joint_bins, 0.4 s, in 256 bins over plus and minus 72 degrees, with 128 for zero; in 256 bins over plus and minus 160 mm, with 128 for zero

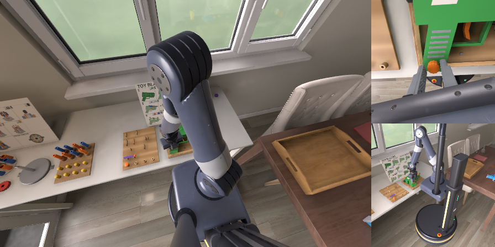R joints -33 35 125 0 19 18, 287 149 828, 1 1 -100, 25 -97 -1, 29. Torso joints 507. Base. Head -13 58. Camera 8 139 1519, 52 -12 -85, -23 -97 0

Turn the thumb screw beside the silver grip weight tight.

128 128 128 128 128 37 67 128 128 128 128 128 128
